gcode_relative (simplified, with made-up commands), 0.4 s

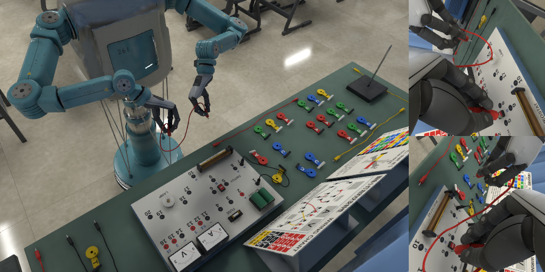R 500 -76 259, 44 -11 -89, 25 97 0, 4, tips 14 35 125, 25 52 126, 6 54 125. L 498 85 247, 44 11 -89, -26 97 -1, 3, tips 15 -35 124, 25 -50 125, 7 -56 125. Base. Camera 1113 -382 1026, -51 39 -77, 59 81 1

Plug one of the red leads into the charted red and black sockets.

T1 G91 G1 X-1.3 Y-0.9 Z-9.7 A0.0 B0.0 C0.0 S0.0
T1 M100 (thumb) 0.1 -1.0 0.0
T1 M100 (index) 0.3 1.1 0.9
T2 G91 G1 X0.0 Y-0.4 Z-0.1 A0.0 B0.0 C0.0 S0.0
